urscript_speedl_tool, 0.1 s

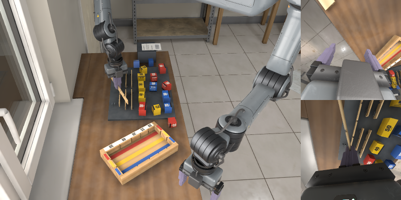R -146 835 1047, 1 100 0, 90 -1 44, 3. L 149 741 439, 0 100 0, -78 0 63, 94. Base. Camera 946, 1 66 75, 100 -1 0

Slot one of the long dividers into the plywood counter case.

speedl(in_tool([-0.280, -0.073, -0.004, 0.00, 0.00, -1.40]), a=5) # right
rq_move(255) # right
speedl(in_tool([0.000, 0.000, 0.000, 0.00, 0.00, 0.00]), a=5) # left
rq_move(0) # left
set_base([0.000, 0.000, 0.00])
